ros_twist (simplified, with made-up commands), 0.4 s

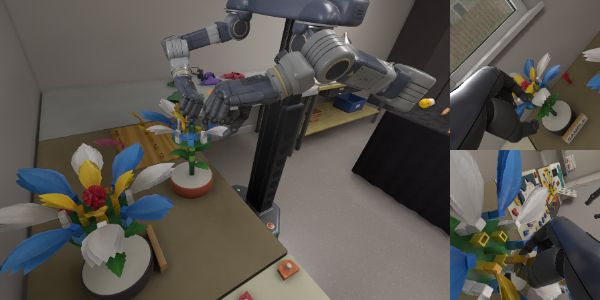R 481 122 286, 41 17 -90, -29 96 5, 3, tips 15 33 124, 16 58 125, 6 45 65, -10 43 57, -22 41 52. L 523 379 405, 31 -15 -94, -84 41 -35, 19, tips 15 -23 125, 15 -71 126, 7 -44 75, -10 -40 66, -21 -39 59. Base. Camera 737 711 625, -48 -67 -57, -84 53 9

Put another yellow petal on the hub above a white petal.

right_twist: {linear: {x: 0.005, y: 0.001, z: -0.021}, angular: {x: -0.02, y: 0.07, z: -0.06}}
right_gripper: {position: 0.000}
right_thumb: {thumb_x: 0.000, thumb_y: 0.000, thumb_z: 0.000}
right_index: {index_x: 0.000, index_y: 0.000, index_z: 0.000}
right_middle: {middle_x: 0.000, middle_y: 0.000, middle_z: 0.000}
right_ring: {ring_x: 0.000, ring_y: 0.000, ring_z: 0.000}
right_little: {little_x: 0.000, little_y: 0.000, little_z: 0.000}
left_twist: {linear: {x: 0.000, y: 0.000, z: 0.000}, angular: {x: 0.00, y: 0.00, z: 0.00}}
left_gripper: {position: 0.019}
left_thumb: {thumb_x: 0.000, thumb_y: 0.000, thumb_z: 0.000}
left_index: {index_x: 0.000, index_y: 0.000, index_z: 0.000}
left_middle: {middle_x: 0.000, middle_y: 0.000, middle_z: 0.000}
left_ring: {ring_x: 0.000, ring_y: 0.000, ring_z: 0.000}
left_little: {little_x: 0.000, little_y: 0.000, little_z: 0.000}
cmd_vel: {linear: {x: 0.000, y: 0.000}, angular: {z: 0.000}}
